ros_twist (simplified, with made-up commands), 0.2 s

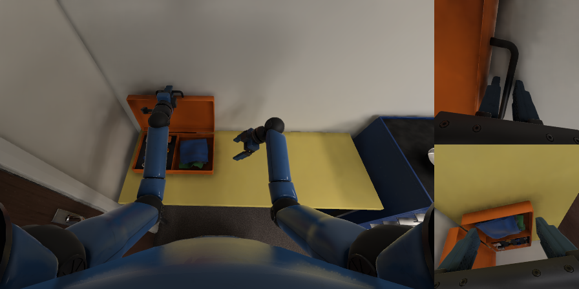R 546 -94 151, 4 58 -81, -100 7 0, 91. L 761 219 315, 98 0 -19, 19 0 98, 23. Base. Head 0 57. Camera 100 0 887, 54 0 -84, 0 -100 0

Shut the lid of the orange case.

right_twist: {linear: {x: 0.000, y: 0.000, z: 0.000}, angular: {x: 0.00, y: 0.00, z: 0.00}}
right_gripper: {position: 0.091}
left_twist: {linear: {x: 0.001, y: -0.006, z: 0.002}, angular: {x: 0.00, y: 0.00, z: 0.00}}
left_gripper: {position: 0.020}
cmd_vel: {linear: {x: 0.000, y: 0.000}, angular: {z: 0.00}}
head: {pan: 0.00, tilt: 0.00}
